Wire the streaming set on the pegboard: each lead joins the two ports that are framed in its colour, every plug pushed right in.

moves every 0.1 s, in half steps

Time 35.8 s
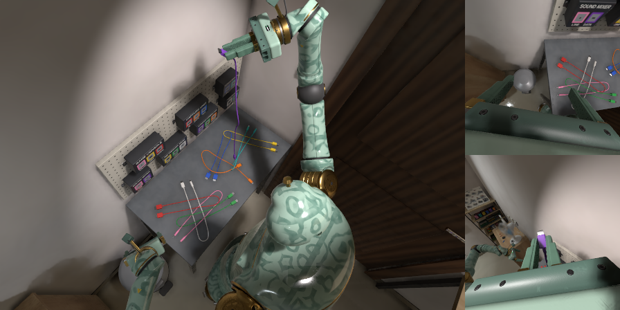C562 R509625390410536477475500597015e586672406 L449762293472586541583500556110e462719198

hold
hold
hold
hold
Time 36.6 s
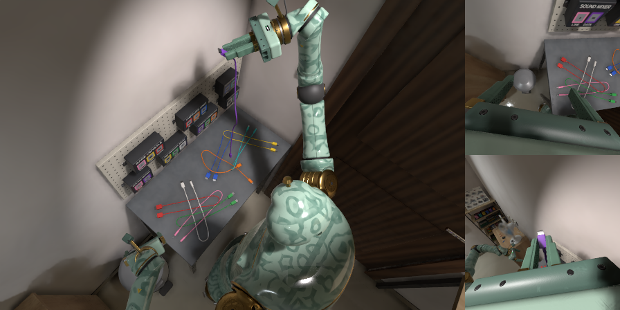C562 R509625390410536477475500597015e586672406 L449762293472586541583500556110e462719198

hold
hold
hold
hold
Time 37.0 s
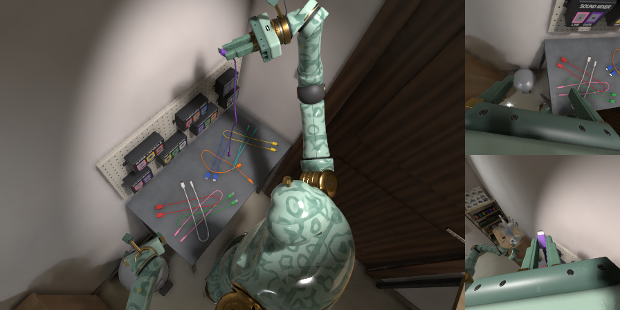C562 R509625390410536477475500597015e586672406 L449762293472586541583500556110e462719198

hold
hold
hold
R496540484501502494500
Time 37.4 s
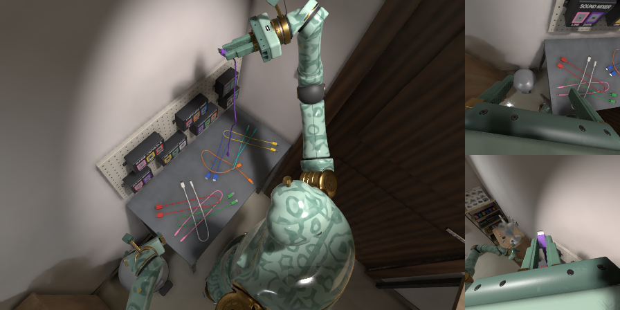C562 R509625390410536477475500597015e586672406 L449762293472586541583500556110e462719198

R491584467504504489500
R489606459505504484500
R489614455504504477500
R489620452505504471500
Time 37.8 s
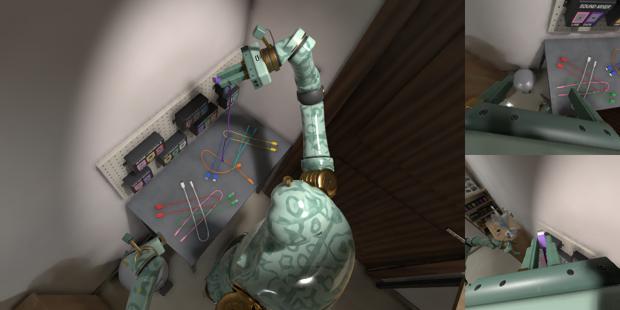C562 R507647382414547482479500598015e589681410 L449762293472586541583500556110e462719198

R490618453506504469500
R489620455506504469500
R491620456505504468500
R497620461506504466500
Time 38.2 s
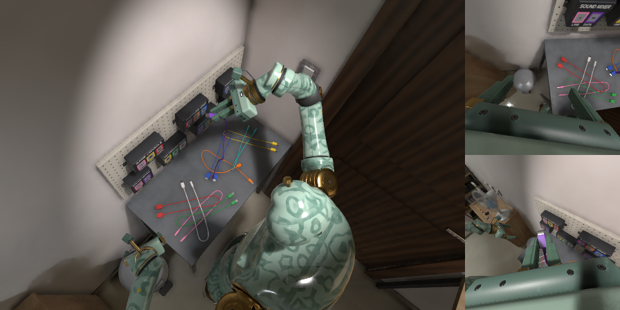C562 R504674372427567487482500598015e588684411 L449762293472586541583500556110e462719198

R508618475506504469500
R531606511504500472500
R553590547503496479500
R570574571503494483500
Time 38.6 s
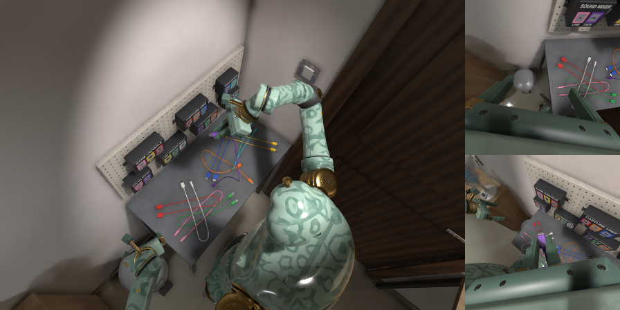C562 R510698373441580490483500598015e593690414 L448762293472586542583500556110e462719198

R574562580503494488500
R573556582502492489500
R570560578502492489500
R564572572502494492500
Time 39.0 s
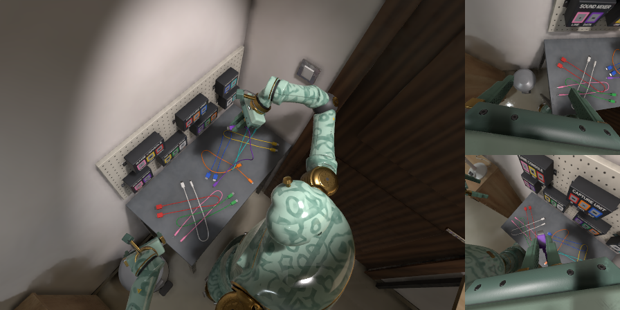C562 R526712391449585488477500597015e614701415 L449762293472586542583500556110e463719198

R552584562501498494500
R520600549500518496500
R485610538501538498500
R457608530503554499500
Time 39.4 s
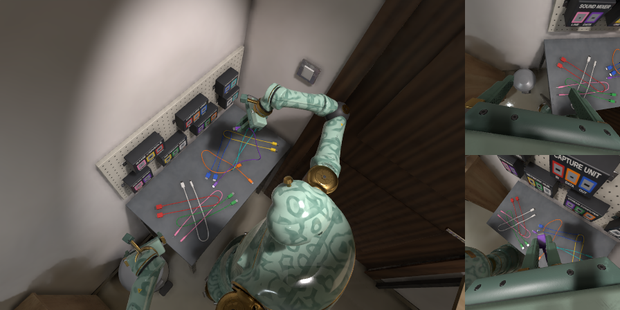C562 R531733402451587494489501599015e626708411 L449762293472586541583500556110e463719198

R443604530503566499500
R438600531502570501500
R435596532501568503500
R430586536501562503500
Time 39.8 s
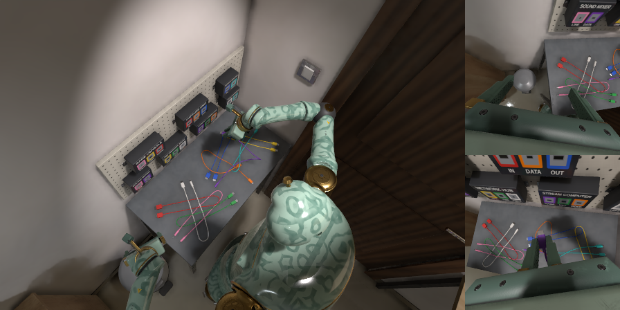C562 R519756409455587519538500593015e613715415 L449762293472586541583500556110e462719198

R428570539501552503500
R432548541501536503500
R443524538501518503500
R465508524501508503500
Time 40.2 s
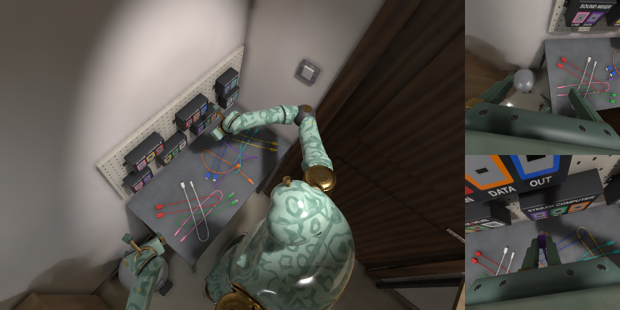C562 R505768418461587530561500579015e597722416 L449762293472586541583500556110e462719198

hold
hold
hold
R498498499
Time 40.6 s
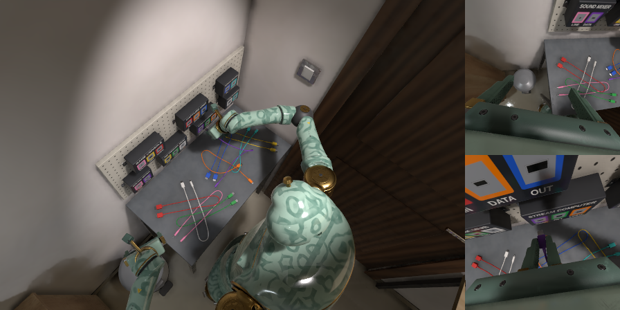C562 R504768419461587531562500578015e596722416 L449762293472586541583500556110e462719198

hold
hold
hold
hold
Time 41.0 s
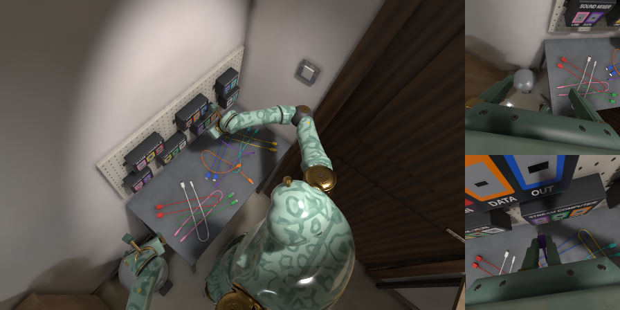C562 R503768419461587531562500578015e596722416 L449762293472586541583500556110e462719198

hold
R500502500
R497518505
R493534512e492508498
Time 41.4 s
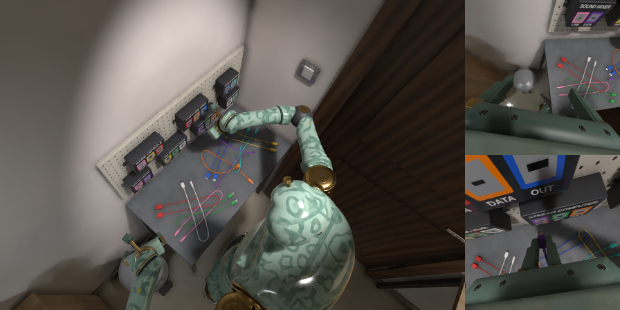C562 R503770419461587531562500578015e595723415 L449762293472586541583500556110e462719198

R489532515
R488520512
R490510510
R489502507
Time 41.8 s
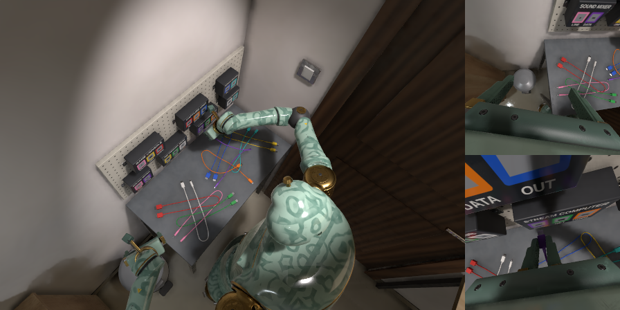C562 R500775422461587531562500579015e593724415 L449762293472586541583500556110e463719198

R492498507
R493496505
R494498506
R495498504
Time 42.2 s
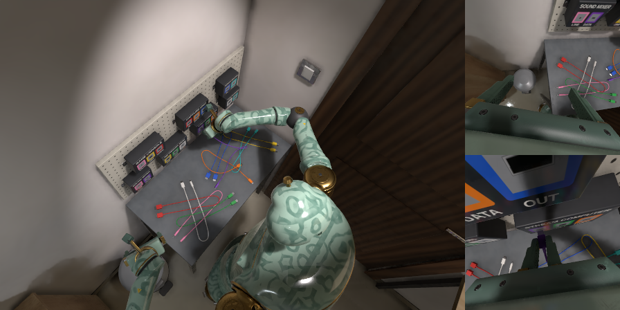C562 R499775424461587531562500578015e592725415 L449762293472586541583500556110e462719198

R495500504
R493500505
R493498505
R492498507
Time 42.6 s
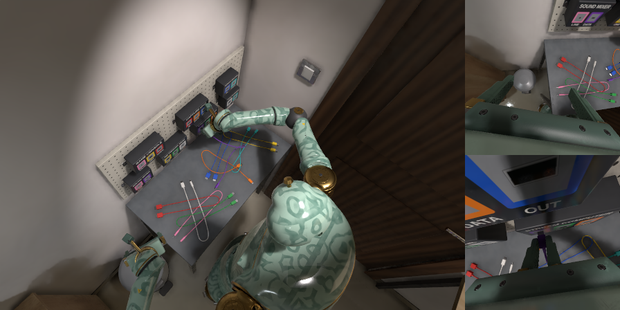C562 R498775424461587531562500578015e591725415 L449762293472586542583500556110e462719198

hold
hold
hold
hold
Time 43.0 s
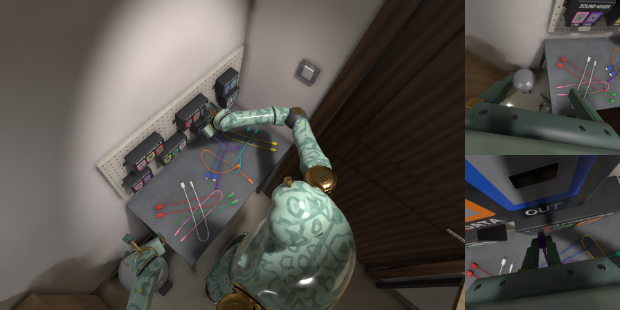C562 R498775424461587530562500578015e590725415 L449762293471586542583500556110e462719198

hold
R491500508
R487500511
R484500512
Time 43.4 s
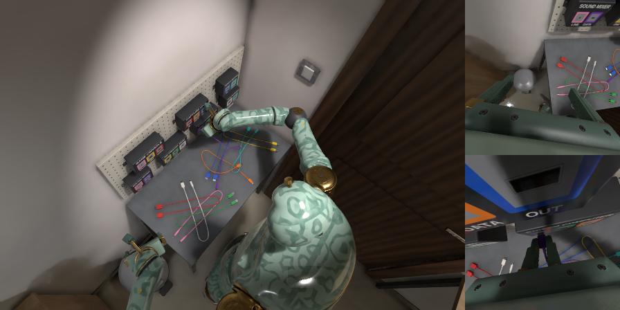C562 R497775425462587530562500579015e590725415 L449761293471586542583500556110e462719198

R482502515
R483502513505502507500
R488502509508502509500
R490502510504500505500
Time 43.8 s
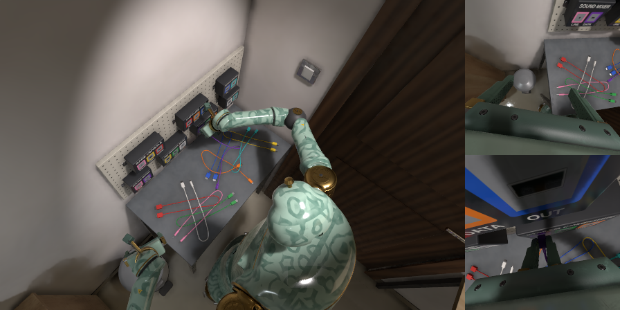C562 R496775425460586532563500578015e590726414 L449761293471586542583500556110e462719198

R490500510498498499500
hold
hold
R486502513
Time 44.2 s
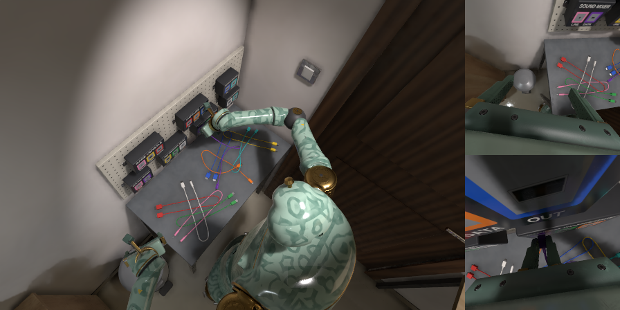C562 R496775425461587531562500578015e589725414 L449761293471586542583500556110e462719198

R482502515
hold
hold
hold
